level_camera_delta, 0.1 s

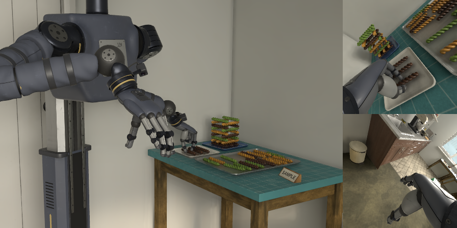R -50 257 1095, 0 100 0, 82 0 -57, 96, tips 15 -12 123, 21 106 124, 4 106 125, -13 107 122, -28 104 102. L 81 518 2155, 0 100 0, -85 0 -53, 8, tips 15 -30 124, 16 -61 125, 7 -45 63, -10 -43 56, -22 -42 51. Base. Camera 541, 0 16 99, 100 0 0

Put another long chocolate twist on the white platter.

R500500500 L505480494500500500504t500502500i499497500m500500502r500501500l500500502 B500500500
